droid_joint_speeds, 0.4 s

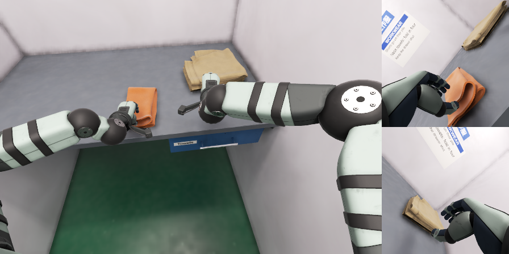R joints 115 4 59 86 48 49 -14, 668 6 971, 64 1 -77, 77 2 64, 33, tips 13 16 105, 17 62 105, 3 62 105, -10 63 103. L joints 89 59 88 116 47 57 -46, 584 255 890, 44 7 -90, -88 -15 -45, 32, tips 13 -17 104, 17 -61 106, 3 -62 105, -11 -61 102. Torso joints 644. Base. Head 6 49. Camera 133 9 1375, 65 6 -75, 10 -100 0

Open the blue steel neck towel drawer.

[0.00, 0.00, 0.00, 0.00, 0.00, 0.00, 0.00, 0.59, 0.000, 0.000, 0.000, 0.000, 0.000, 0.000, 0.000, 0.000, 0.000, 0.000, 0.000, 0.000, 0.07, -0.06, 0.07, -0.03, 0.34, -0.13, 0.24, 0.61, 0.000, 0.000, 0.000, 0.000, 0.000, 0.000, 0.000, 0.000, 0.000, 0.000, 0.000, 0.000, 0.000, 0.000, 0.000, 0.000, 0.00, 0.00]
